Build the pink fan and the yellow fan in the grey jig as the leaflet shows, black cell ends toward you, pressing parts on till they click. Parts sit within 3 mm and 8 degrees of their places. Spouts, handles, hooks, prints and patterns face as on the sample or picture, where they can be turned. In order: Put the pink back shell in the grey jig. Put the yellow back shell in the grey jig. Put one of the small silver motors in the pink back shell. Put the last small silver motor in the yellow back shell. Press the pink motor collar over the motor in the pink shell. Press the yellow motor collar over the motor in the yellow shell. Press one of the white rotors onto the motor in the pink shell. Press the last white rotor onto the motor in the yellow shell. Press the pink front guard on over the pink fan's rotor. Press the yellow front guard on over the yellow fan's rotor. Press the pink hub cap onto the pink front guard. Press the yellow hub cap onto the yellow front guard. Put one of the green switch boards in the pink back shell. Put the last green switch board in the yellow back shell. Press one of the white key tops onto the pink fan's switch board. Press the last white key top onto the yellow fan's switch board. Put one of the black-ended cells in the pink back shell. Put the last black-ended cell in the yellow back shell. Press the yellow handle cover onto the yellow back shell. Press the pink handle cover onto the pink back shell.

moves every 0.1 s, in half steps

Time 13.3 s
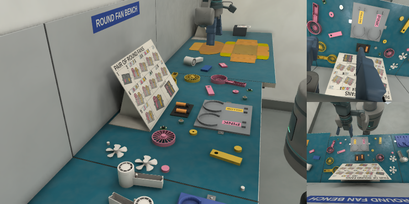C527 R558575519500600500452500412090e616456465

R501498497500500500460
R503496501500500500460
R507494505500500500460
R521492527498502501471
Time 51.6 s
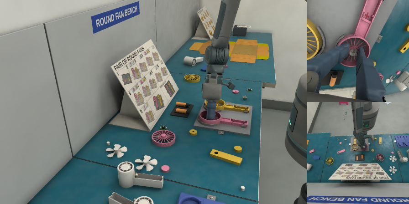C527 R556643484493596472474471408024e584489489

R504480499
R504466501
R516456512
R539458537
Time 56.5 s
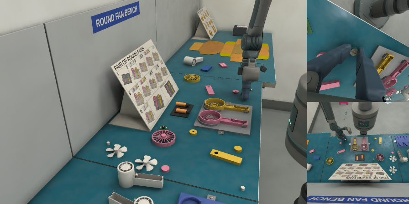C527 R606644532494597476478475406020e622490523

R476446483
R451448472500502500500
R427458461
R416472456498502500500
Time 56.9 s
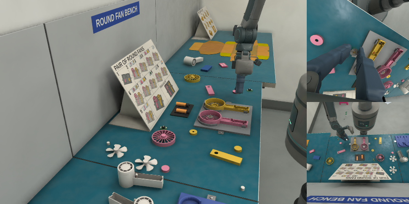C527 R594634526495597476477475406020e617483514

R413484455496504501500
R413492455
R415500456
R416508456499502502500
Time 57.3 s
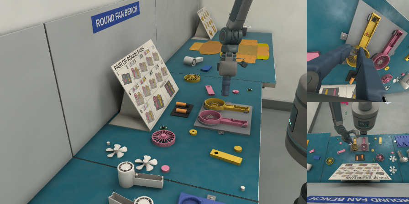C527 R576634517494597475475474407020e606483506

R428514461
R452516473499502502500
R474512486
R490504494
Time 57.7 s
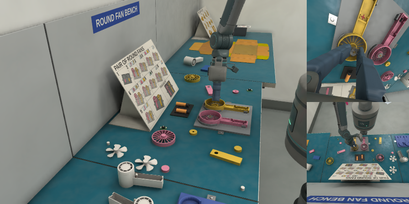C527 R567637512494596474474473407020e598486503

hold
hold
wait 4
R501502498
R501508498498500501500
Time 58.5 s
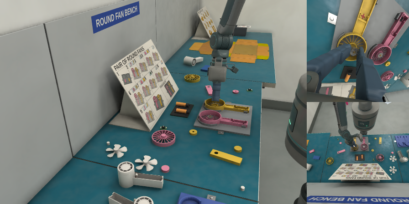C527 R567637512493596474474473407020e598487503

R501514498
R502516499498500499500
R502516499
R501510498
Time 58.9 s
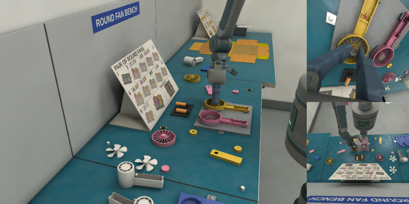C527 R567641512494596472474471408020e597490505

R501504498
R501502498
R501506498
R499506498
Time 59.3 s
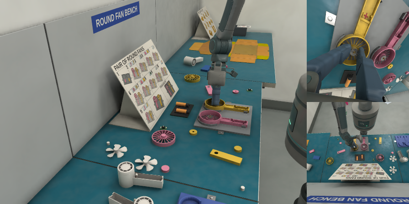C527 R567642512494596472474471408020e596491506

R501506498
hold
R503504497500500500504
hold
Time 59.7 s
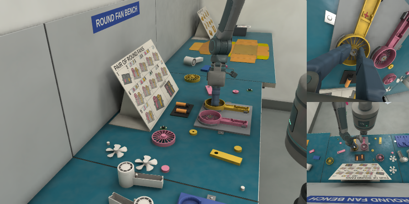C527 R566643512494596472474472408020e596491506

hold
hold
hold
hold
hold
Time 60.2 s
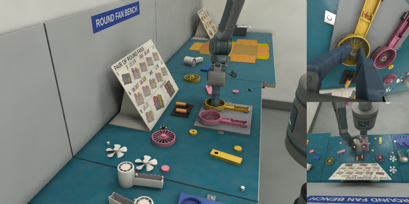C527 R566643512494596472474472408020e596492506

R502496499
R502492499
R502486499
R501484498
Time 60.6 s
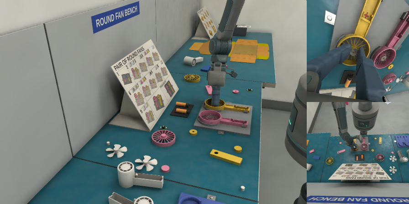C527 R566642512494596472474471408020e596491506

hold
R501496498
hold
hold
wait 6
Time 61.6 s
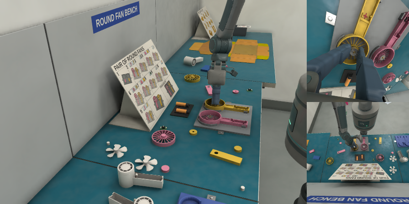C527 R567641512494596472474472408020e596490505

R501498498498500499500
R501498498497498497500
R499500498
R499500498
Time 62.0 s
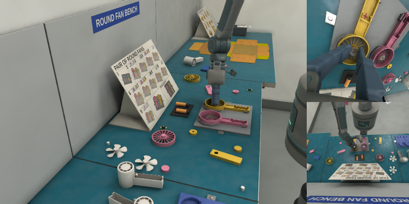C527 R566641512496596471474471408020e596491506

R501502498
R501504498
R501506498
R499506498
